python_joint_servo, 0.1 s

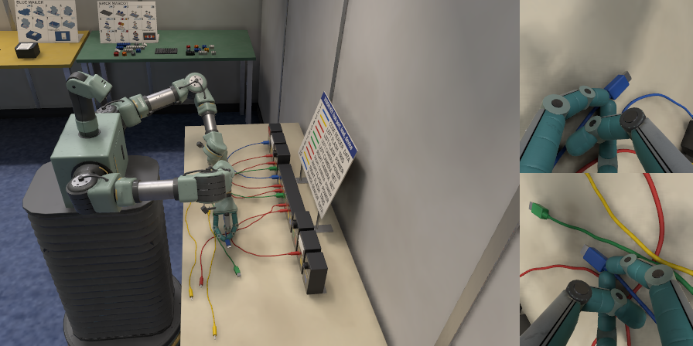R joints 98 10 -120 99 -134 122 130, 467 -158 13, 5 -61 -79, -7 78 -62, 13, tips 0 28 103, 13 1 145, -2 2 141. L joints 104 29 -133 113 -142 115 128, 459 326 14, 9 67 -74, 9 73 68, 12, tips 0 -29 103, 7 -1 143, -7 -1 143. Torso joints 295. Base. Camera 403 -1233 1127, 12 79 -60, 99 -13 4
right.servo_j([1.709, 0.175, -2.092, 1.728, -2.335, 2.126, 2.267])
right.gripper.move(0.013)
right.move_thumb(0.000, 0.028, 0.103)
right.move_index(0.013, 0.001, 0.145)
right.move_middle(-0.002, 0.002, 0.141)
left.servo_j([1.818, 0.514, -2.322, 1.972, -2.481, 1.999, 2.239])
left.gripper.move(0.012)
left.move_thumb(0.000, -0.029, 0.103)
left.move_index(0.007, -0.001, 0.143)
left.move_middle(-0.007, -0.001, 0.143)
torso.move(0.295)
base.move(0.000, 0.000, 0.000)

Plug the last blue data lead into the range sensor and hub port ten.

right.servo_j([1.707, 0.176, -2.094, 1.729, -2.337, 2.124, 2.267])
right.gripper.move(0.017)
right.move_index(-0.002, -0.001, 0.138)
right.move_middle(0.018, 0.001, 0.127)
left.servo_j([1.817, 0.514, -2.323, 1.971, -2.482, 1.998, 2.238])
left.gripper.move(0.009)
left.move_thumb(0.000, -0.029, 0.102)
left.move_index(-0.004, 0.001, 0.137)
left.move_middle(0.004, 0.001, 0.137)
